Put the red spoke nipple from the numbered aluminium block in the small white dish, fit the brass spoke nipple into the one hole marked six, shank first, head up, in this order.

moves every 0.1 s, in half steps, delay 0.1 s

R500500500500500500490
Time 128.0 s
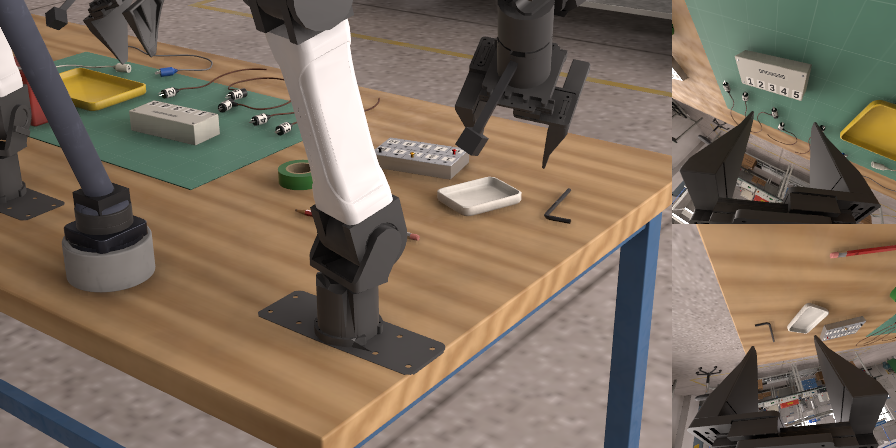C524 R548611547516583554409492540075 L426613660547588505430533564075

R498504514498500500500
R495508536496498502481
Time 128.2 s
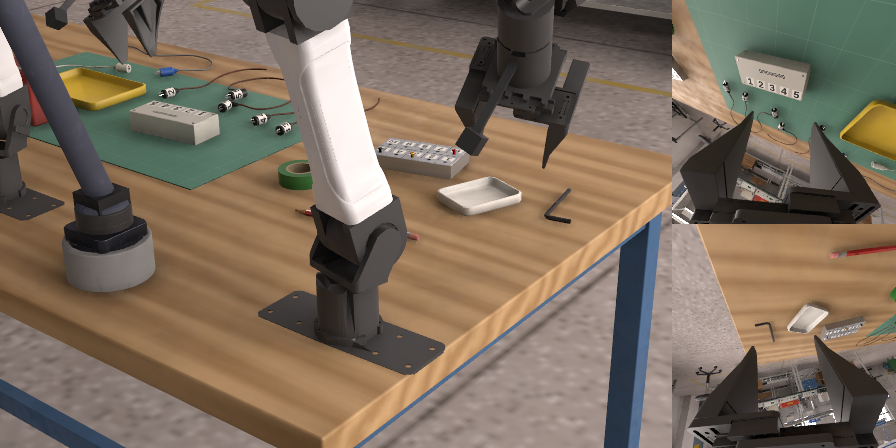C524 R548611548516583554409492540075 L426613660547588505430533564075

R495510564494498502500
R495510590490496502471
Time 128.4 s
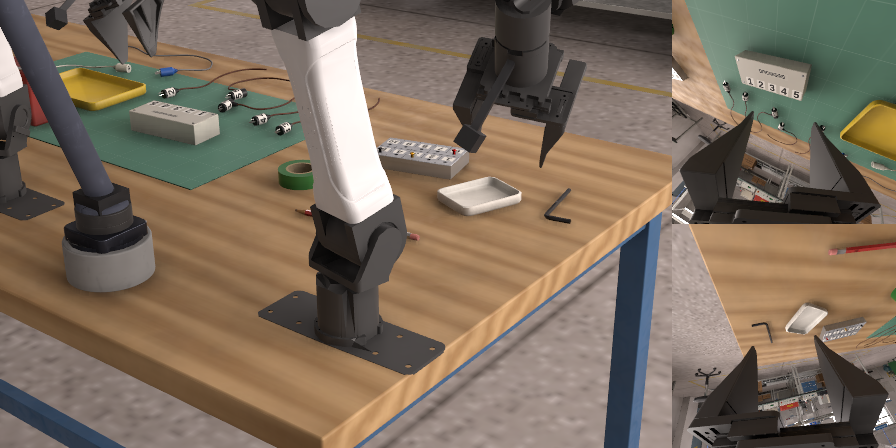C524 R548612552515584553408492539075 L426613660547588505430533564075

R494512610488496502500
R486512618486494502486
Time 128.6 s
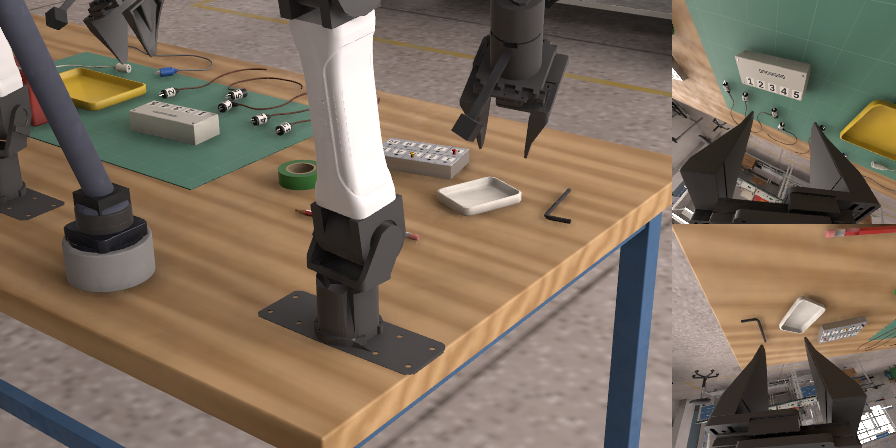C524 R547614564514586550408493539046 L426613660547588505430533564075

R482514620486496502500
R482520620486496500490
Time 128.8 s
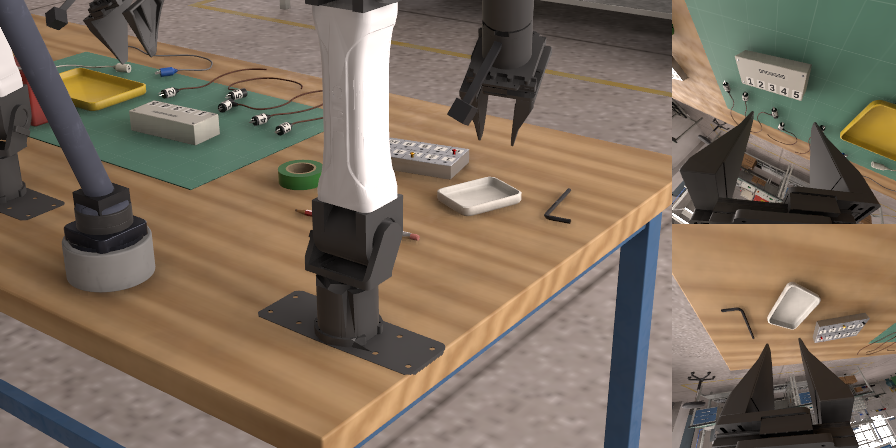C524 R546614573513587547408493538037 L426613660547588505430533564075

R482526620486496500500
R480528618486494498491
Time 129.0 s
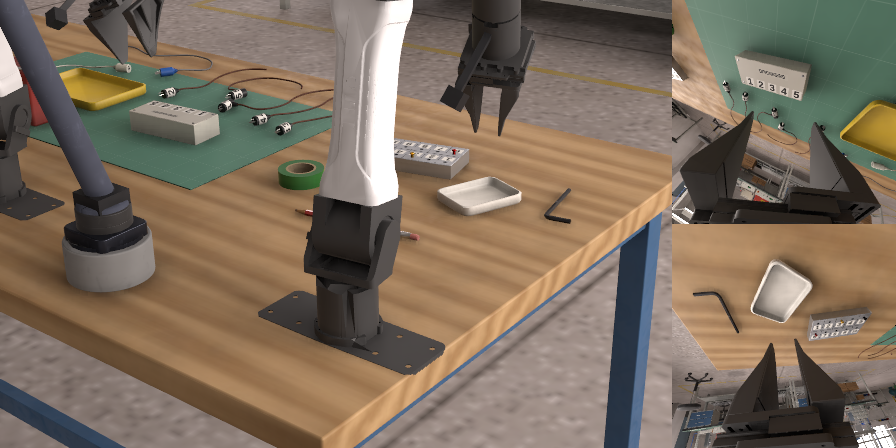C524 R545617587513589543407496537027 L426613660547588505430533564075

R480524608488496498500
R483518596490496496500
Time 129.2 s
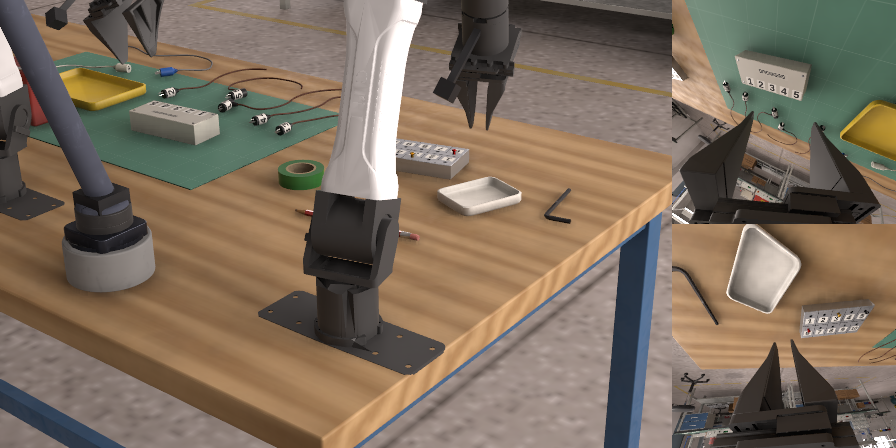C524 R543619596513590541406497535018 L426613660547588505430533564075

R487516568
R487520542
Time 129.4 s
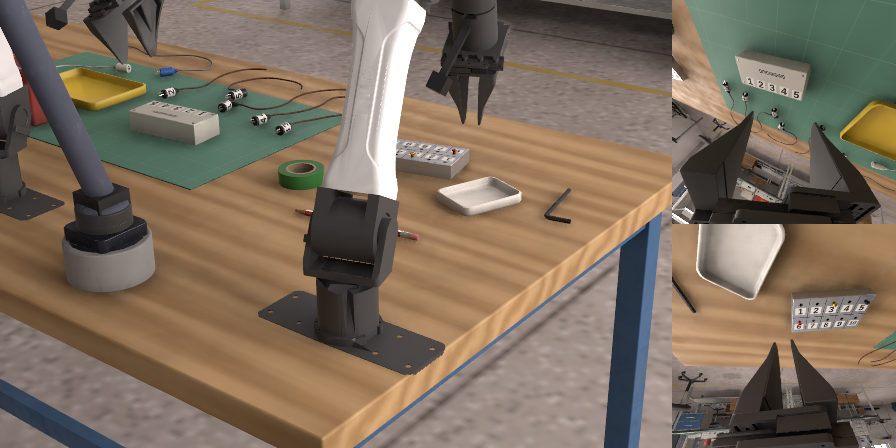C524 R542620604514591539406499534018 L426613660547588505430533564075

R488520518496500500500
R492516506
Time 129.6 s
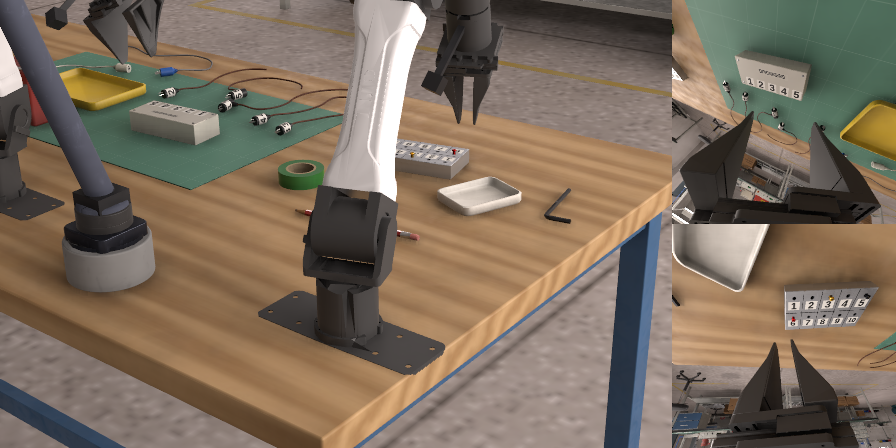C524 R541622608514591538406500534018 L426613660547588505430533564075

R496510504
R498506504
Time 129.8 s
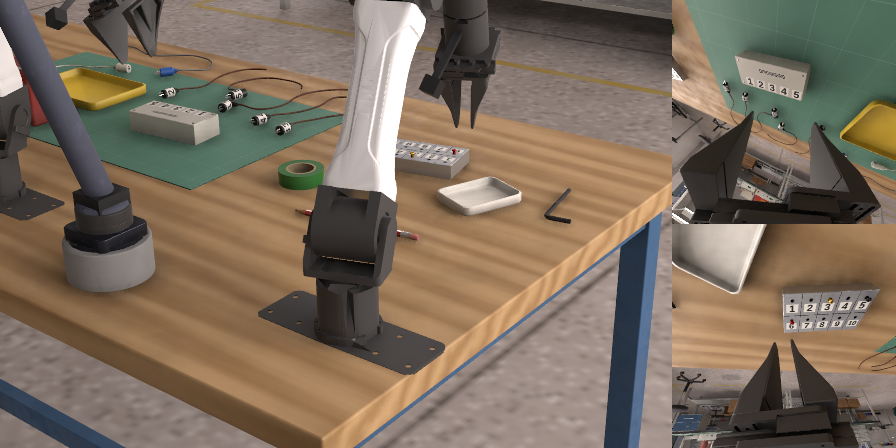C524 R540623608514592537406500534018 L426613660547588505430533564075

R500504504
hold
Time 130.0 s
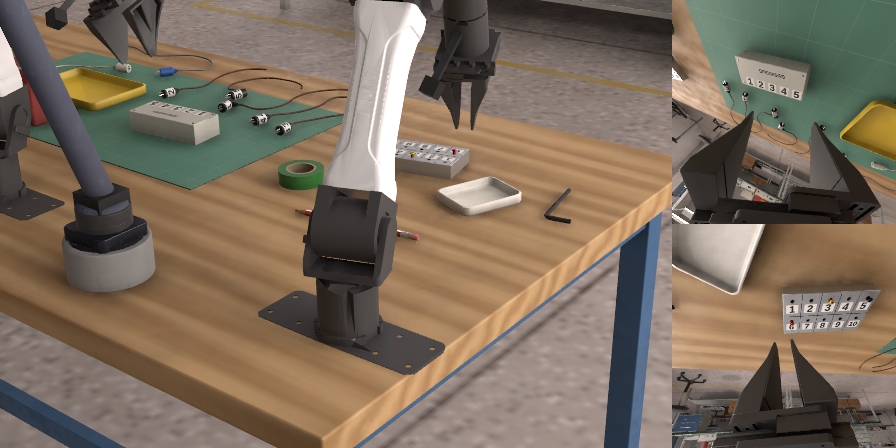C524 R540624608513592537406500534018 L426613660547588505430533564075

hold
R498504502502500500500
R492514504510502498500
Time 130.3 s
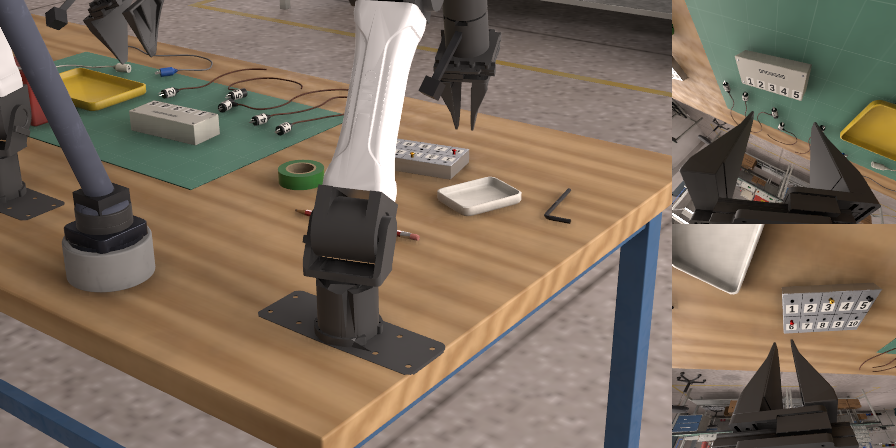C524 R540624609513592537406500534018 L426613660547588505430533564075

R484528506516504496500
R482532506516504498500
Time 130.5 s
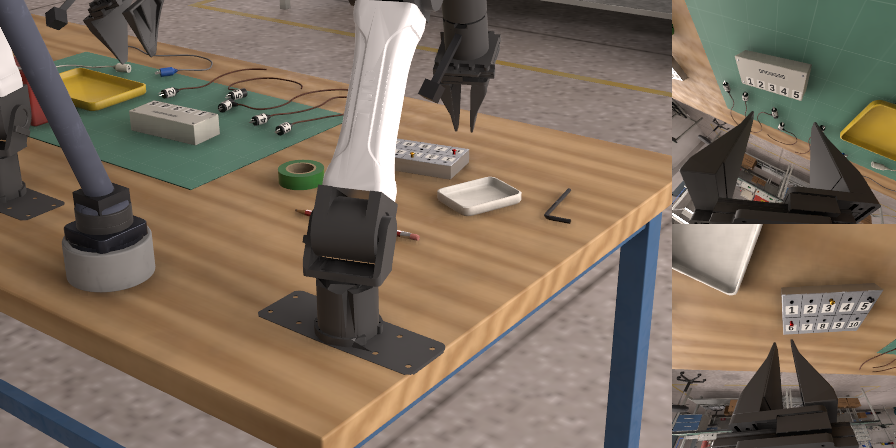C524 R539625609514591539406500534018 L426613660547588505430533564075

R486532504
R492524502
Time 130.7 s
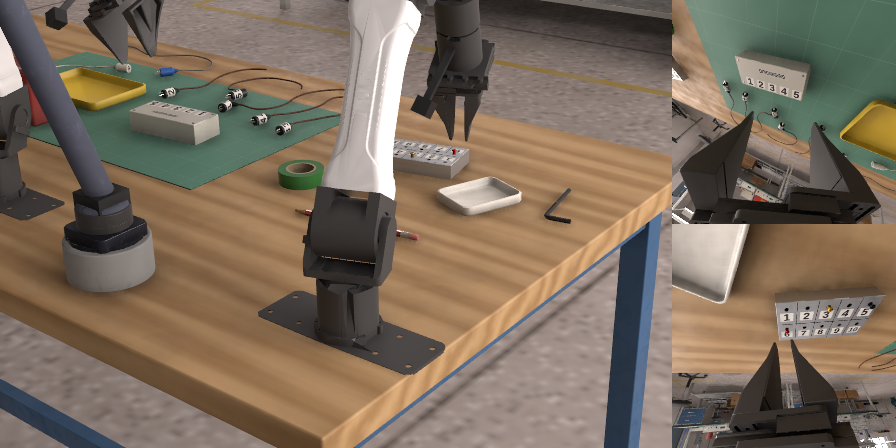C524 R538628609515589543406499535018 L426613660547588505430533564075

R496516500
R498508502
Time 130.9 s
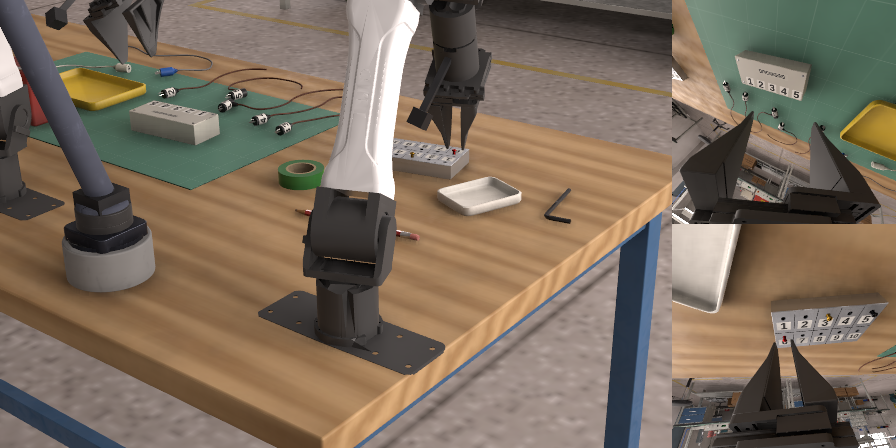C524 R537631610515588544407498536018 L426613660547588505430533564075

R500504502
hold
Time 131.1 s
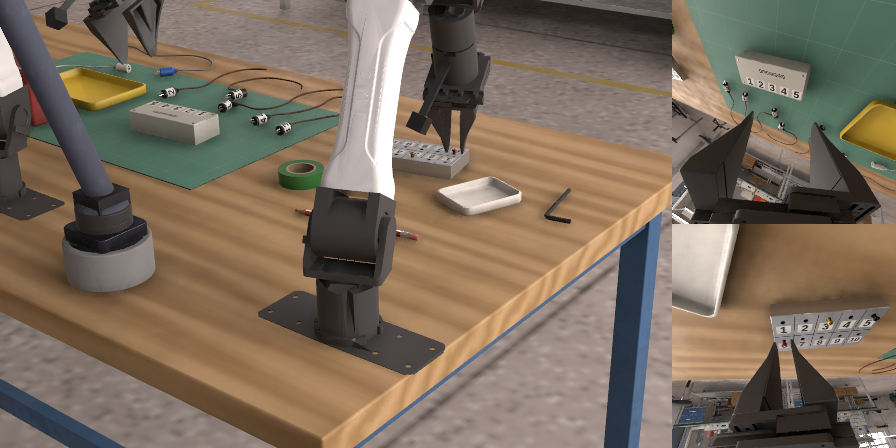C524 R536632610515588545407498536018 L426613660547588505430533564075

hold
R500502500502502498497
R500502500502502500497
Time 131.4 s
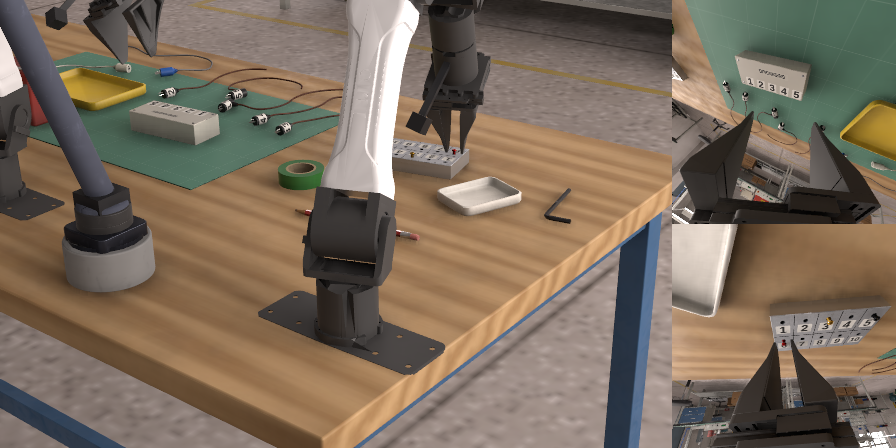C524 R537632610515588545407498535018 L426613660547588505430533564075

R500500500500500500497
hold
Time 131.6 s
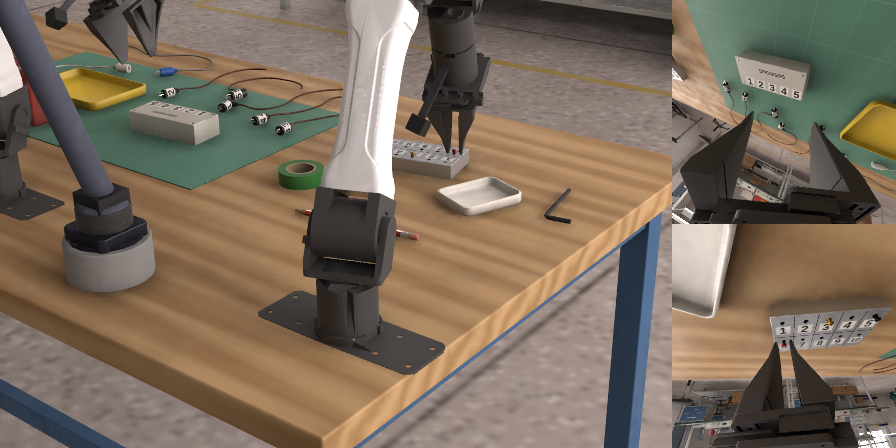C524 R537632610516588545407498536015 L426613660547588505430533564075

R500500500500500500497
hold
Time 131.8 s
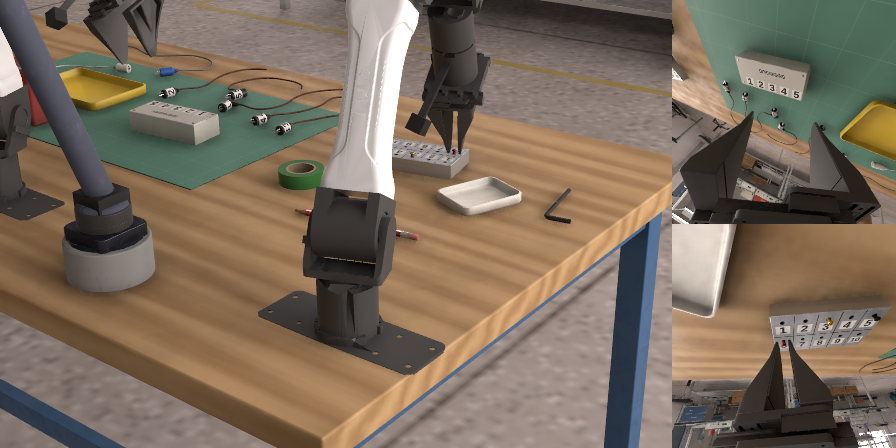C524 R537632610516588545407498536012 L426613660547588505430533564075

R500502500500500500497
hold
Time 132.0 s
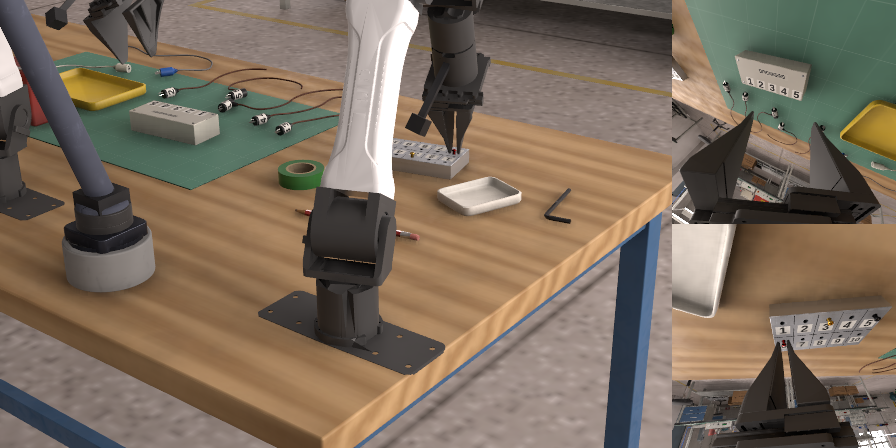C524 R536632610516588545407498536009 L426613660547588505430533564075

hold
R498496500
R498492500500500500497
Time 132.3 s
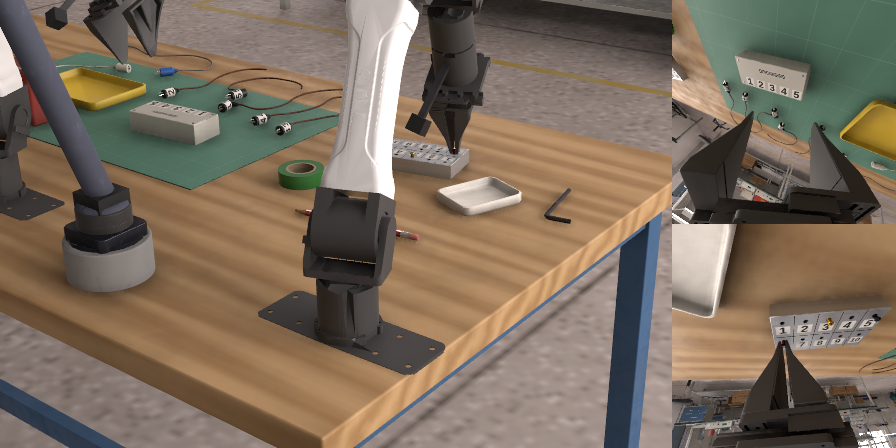C524 R537632610516588545407498536005 L426613660547588505430533564075

R500488498
R498486498
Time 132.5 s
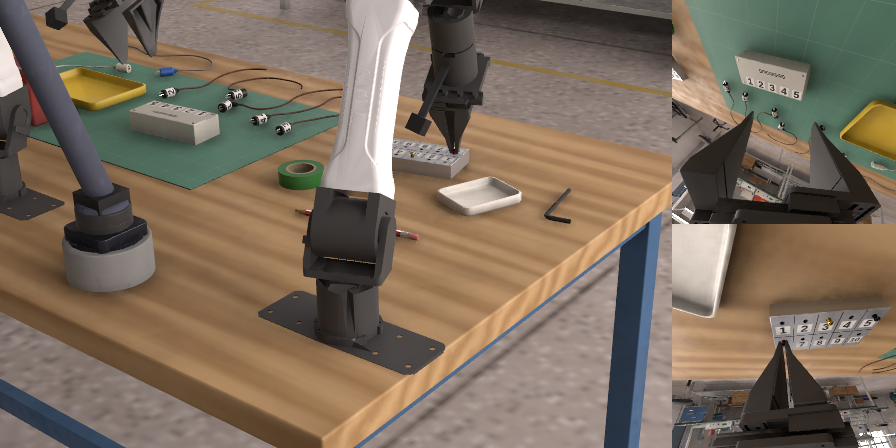C524 R536632610516588545407498536004 L426613660547588505430533564075

R498488500500500500506
R500492500
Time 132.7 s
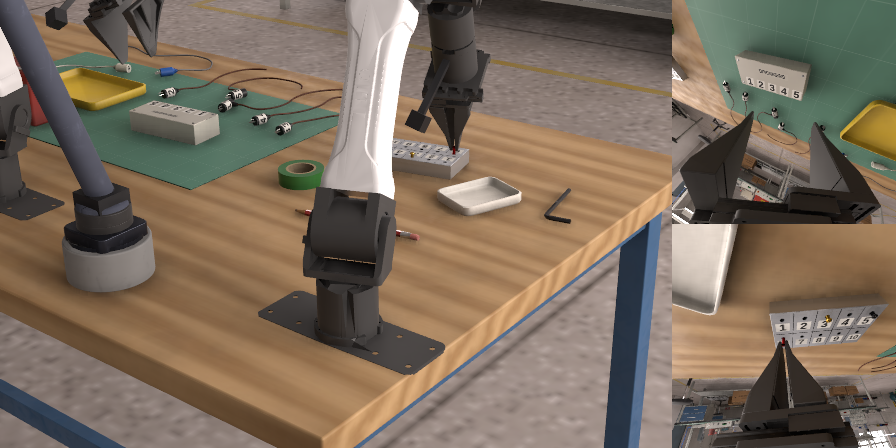C524 R536630610516588545407498536004 L426613660547588505430533564075

hold
hold
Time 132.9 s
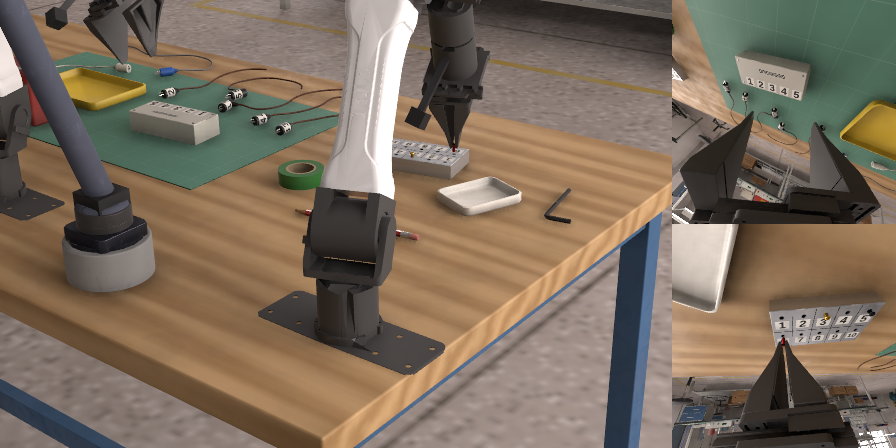C524 R536630610516588545407498536005 L426613660547588505430533564075

R500498500
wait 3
R504476494500502500500
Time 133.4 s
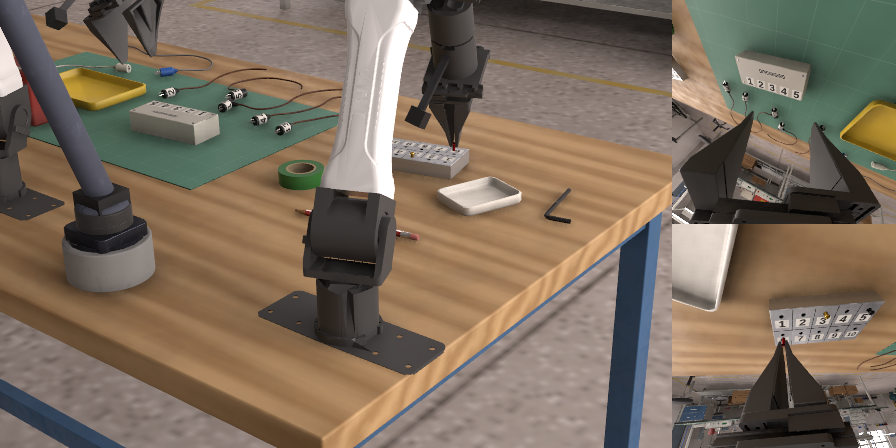C524 R536630610516588545407498536005 L426613660547588505430533564075

R510456484500504500500
R515456452498508500500
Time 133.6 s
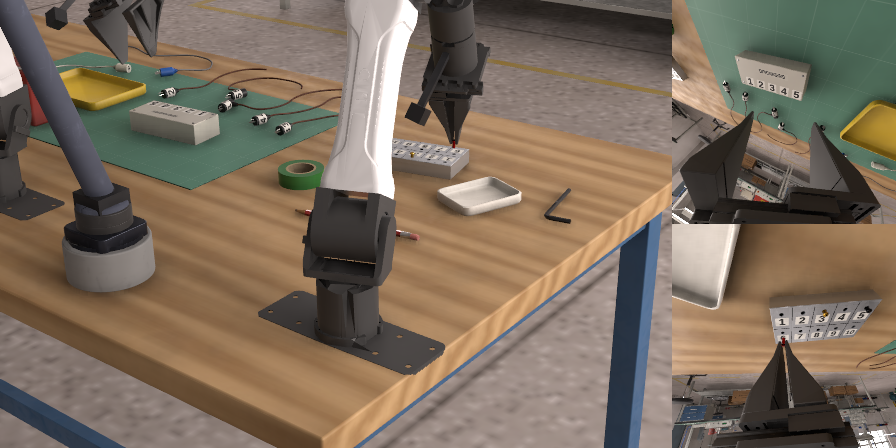C524 R537627609516588545407498536005 L426613660547588505430533564075

R519472416496514502500
R518488392494518502500
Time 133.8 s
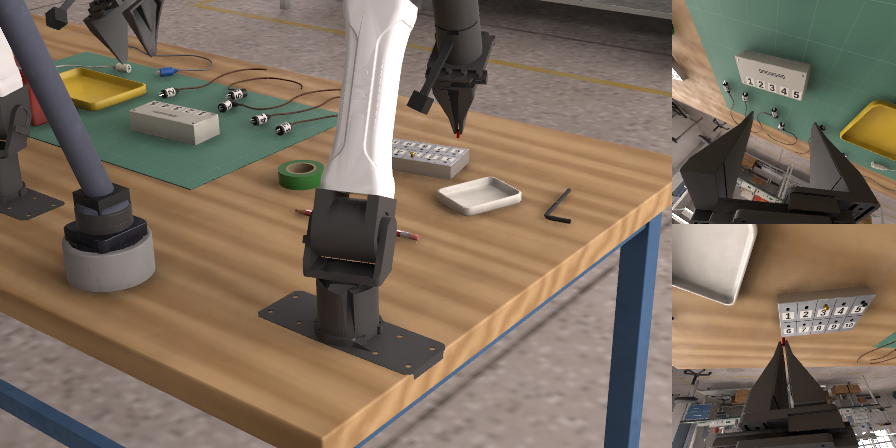C524 R539623604517588544408499539005 L426613660547588505430533564075

R518502384496518502500
R516518400496516502500
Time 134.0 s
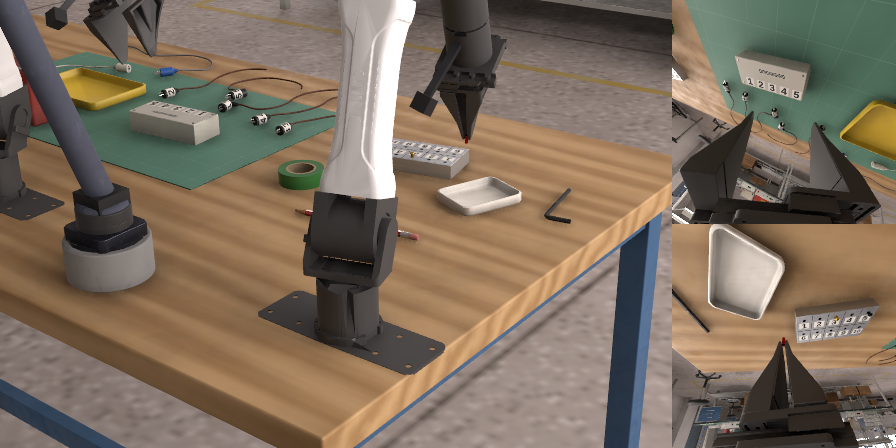C524 R540622593519589541410499544005 L426613660547588505430533564075

R515532424498512502500
R513538456498508502500
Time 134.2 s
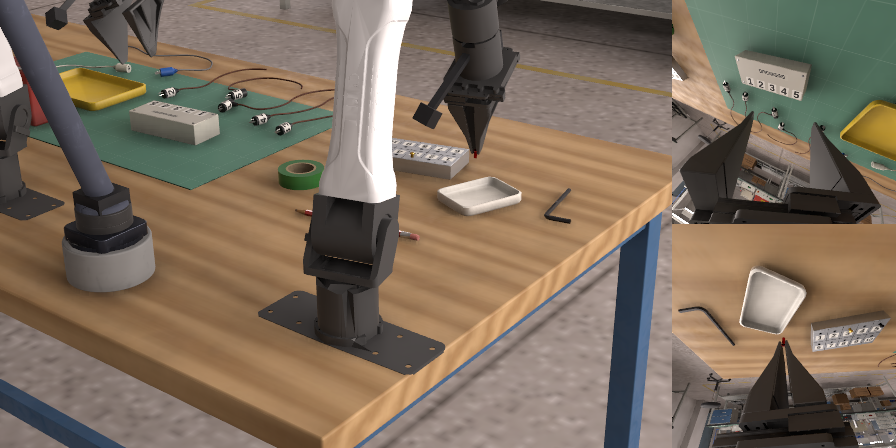C524 R542625583520590538413499549005 L426613660547588505430533564075

R508538480500504500500
R504528496
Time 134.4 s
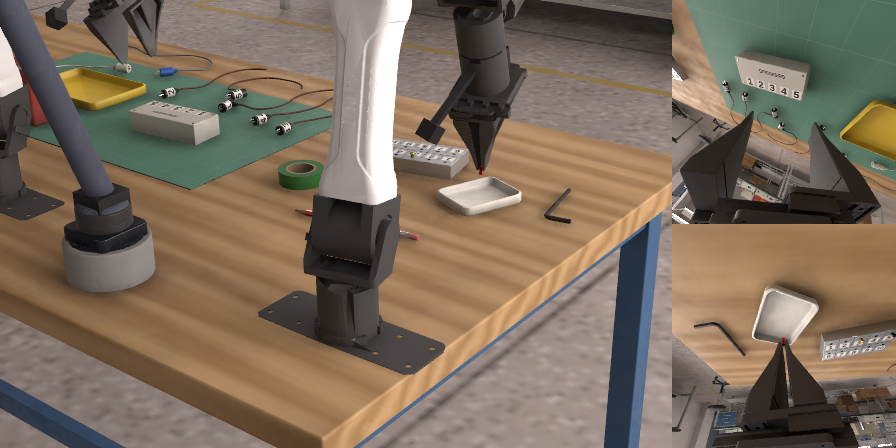C524 R543628580521590538414498551005 L426613660547588505430533564075

R500518500
R498510502
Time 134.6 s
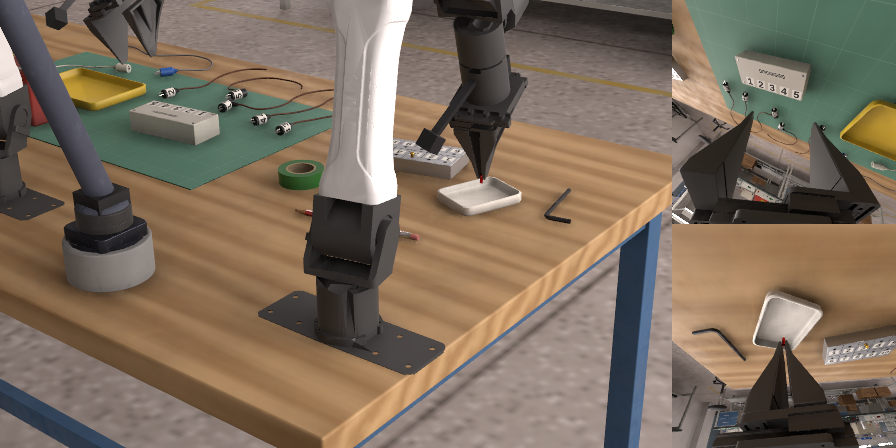C524 R543630580521590538414499551005 L426613660547588505430533564075

hold
R500504500
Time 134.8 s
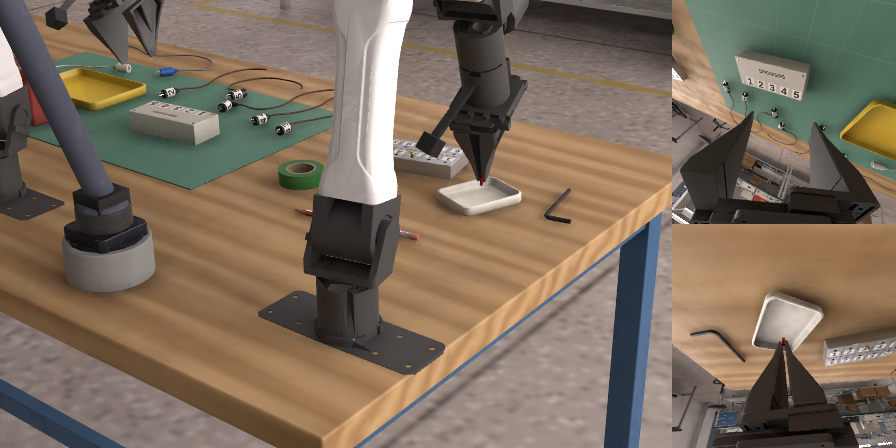C524 R543631580521590538414499551005 L426613660547588505430533564075

hold
hold
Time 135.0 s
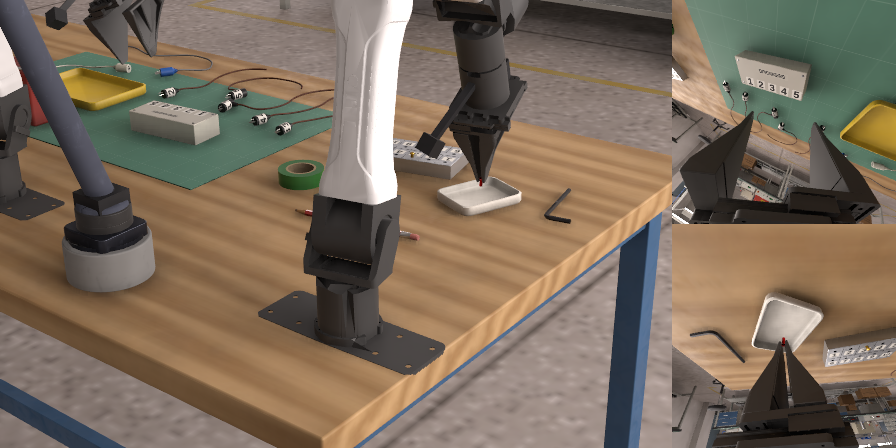C524 R543631580521590538414499551005 L426613660547588505430533564075

hold
R500514500
R502524500
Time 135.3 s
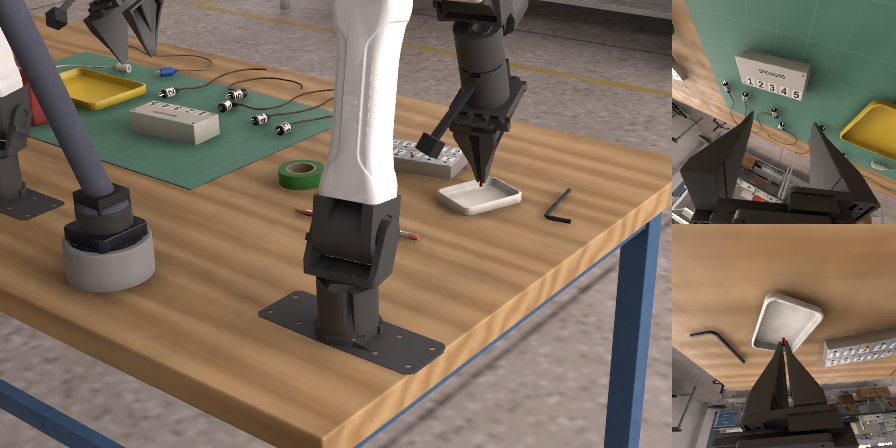C524 R543631580521590538414499551005 L426613660547588505430533564075

R502524500
R500516500
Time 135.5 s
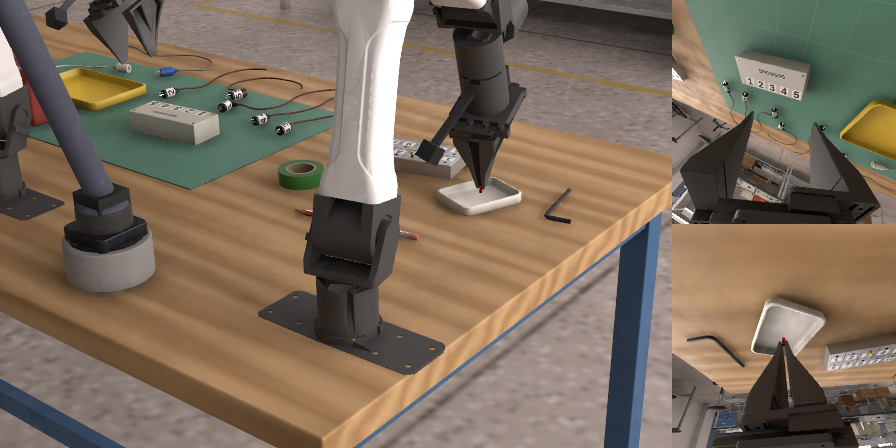C524 R543634580521590538414499551005 L426613660547588505430533564075

R500510500
R500506500500500500513
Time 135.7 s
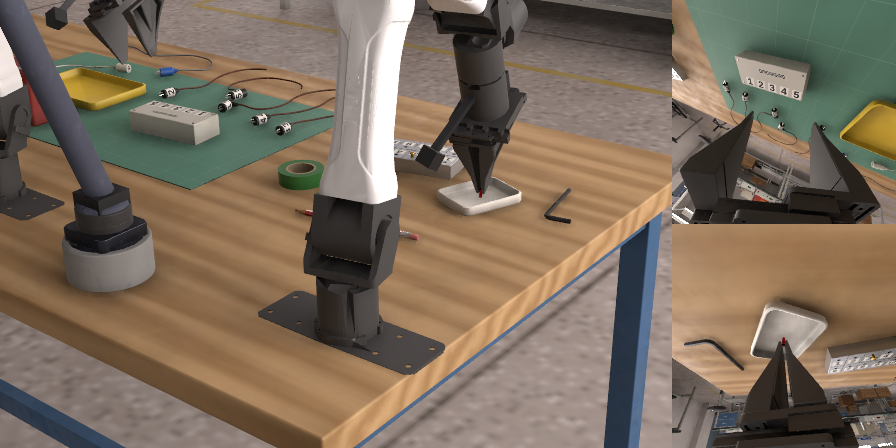C524 R543635580521590538414499551005 L426613660547588505430533564075

hold
hold
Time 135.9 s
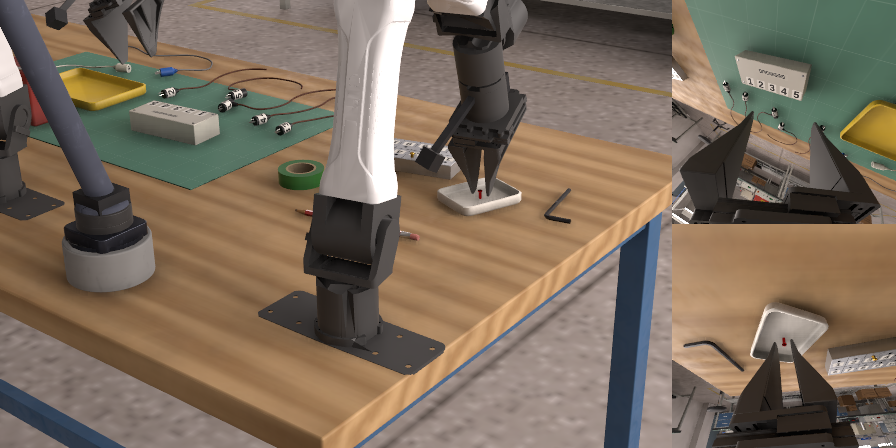C524 R543636580521590538414499551018 L426613660547588505430533564075

hold
hold
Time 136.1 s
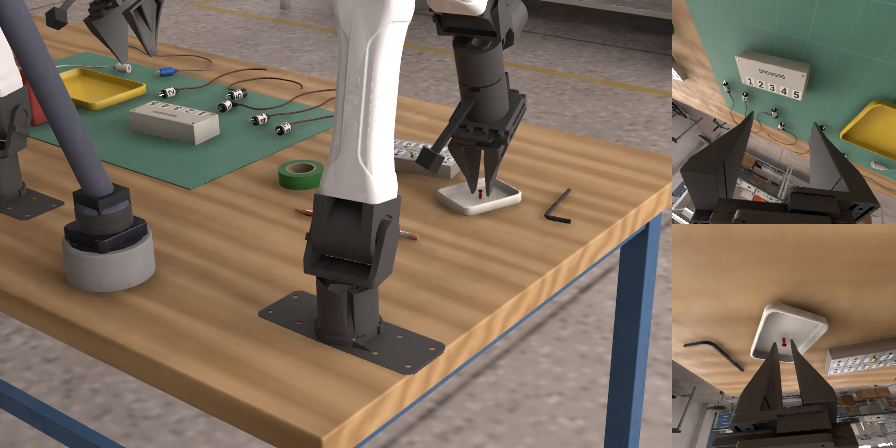C524 R543636580521590538414499551018 L426613660547588505430533564075

hold
R500482502
R498462506
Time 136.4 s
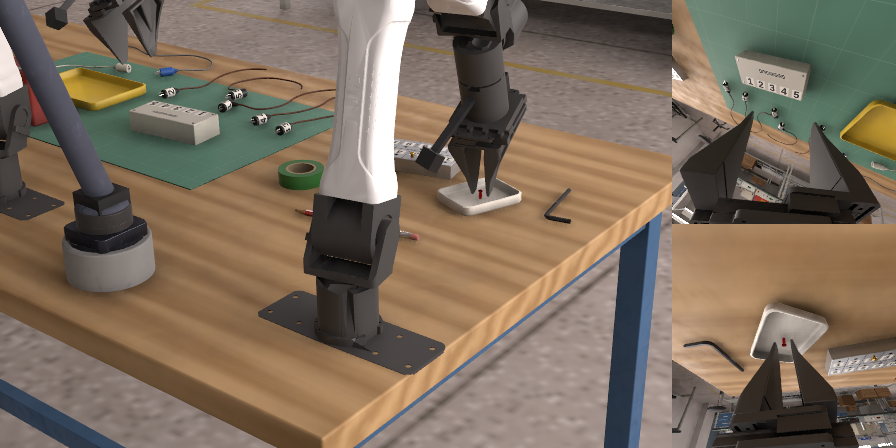C524 R543636580521590538414499551018 L426613660547588505430533564075

R488442520504496498500
R475438536506492498500
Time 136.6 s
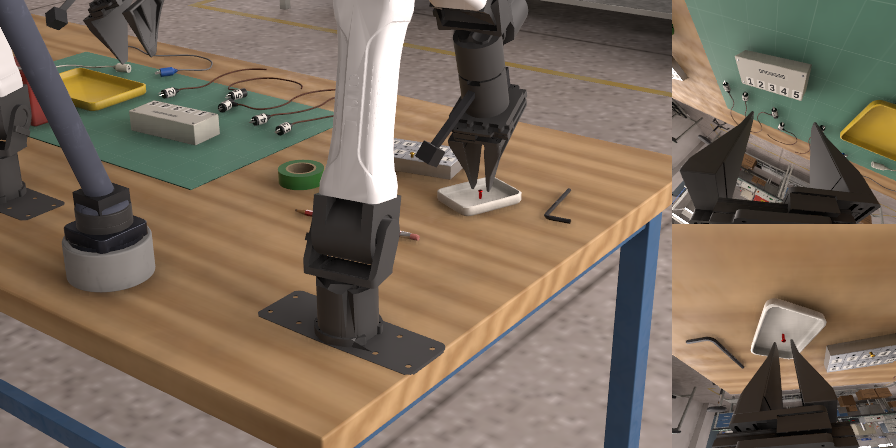C524 R543633581521590538414499551018 L426613660547588505430533564075

R461454561510486496500
R449476581512482496500
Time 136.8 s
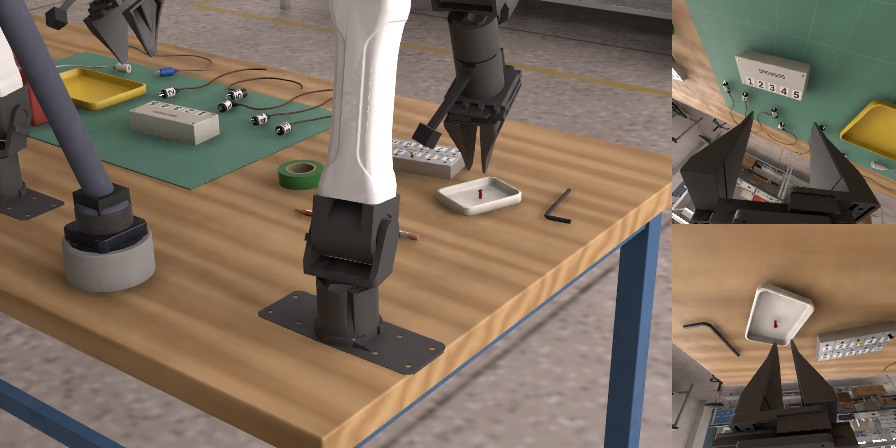C524 R541627584521589540413498549018 L426613660547588505430533564075

R443492589514480496500
R443498587514480496500
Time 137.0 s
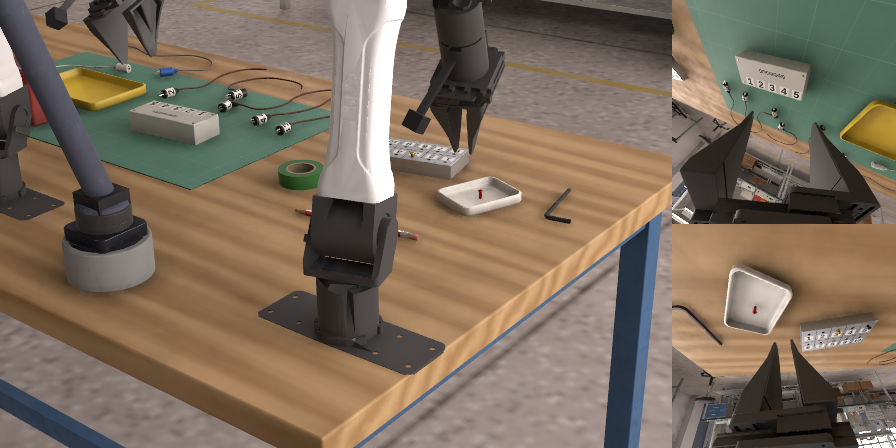C524 R536624591520587545410498544018 L426613660547588505430533564075

R449502575514482496500
R459506559510486496500
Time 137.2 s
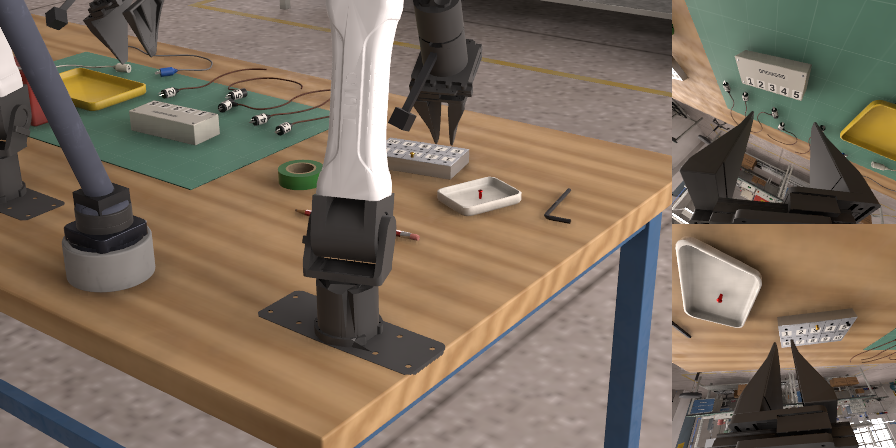C524 R531624599518585550407497537018 L426613660547588505430533564075

R471510538506492496500
R480512524504496498500
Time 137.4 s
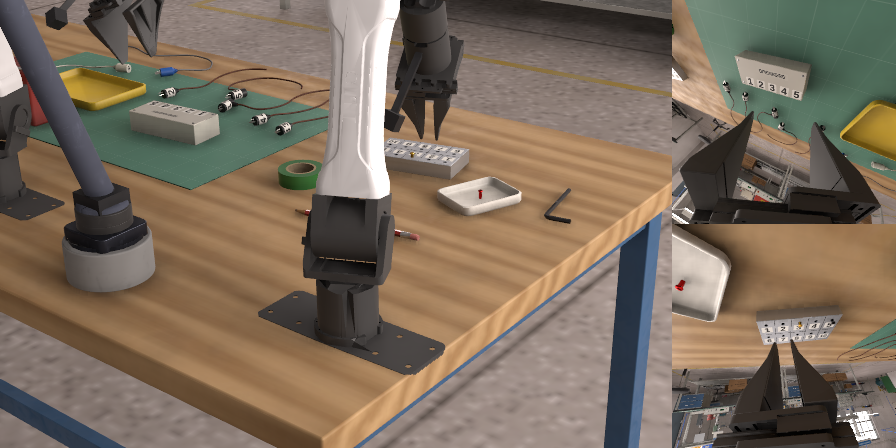C524 R527624605516582554405497533018 L426613660547588505430533564075

R488512512
R492510506
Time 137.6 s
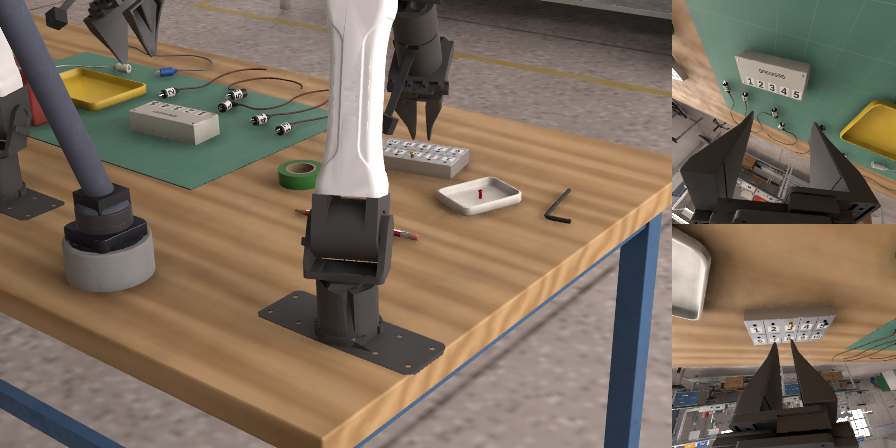C524 R525625608516582556405497531018 L426613660547588505430533564075

R494508500
hold
